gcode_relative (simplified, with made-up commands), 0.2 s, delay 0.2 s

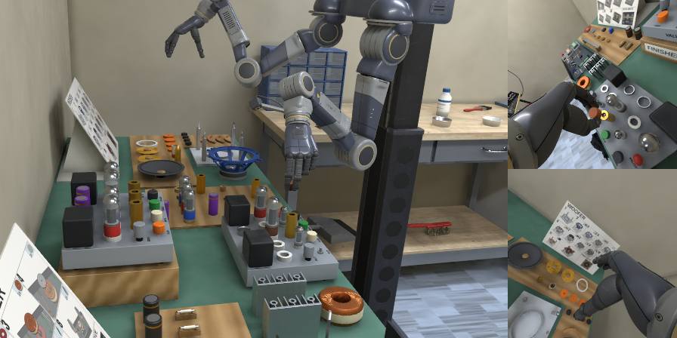R 540 -376 375, 0 0 -100, 100 0 0, 96, tips 15 -12 123, 21 106 124, 4 106 125, -13 107 122, -28 104 102. L 387 409 175, 0 0 -100, -18 -98 1, 15, tips 15 -32 124, 24 -62 125, 7 -63 125, -10 -42 56, -22 -41 51. Base. Camera 774 1481 595, -25 -91 -33, -97 25 6

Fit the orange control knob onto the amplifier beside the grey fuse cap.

T1 G91 G1 X0.0 Y0.4 Z0.1
T2 G91 G1 X-13.2 Y28.6 Z-11.2 A-0.1 B0.1 C2.8 S0.8
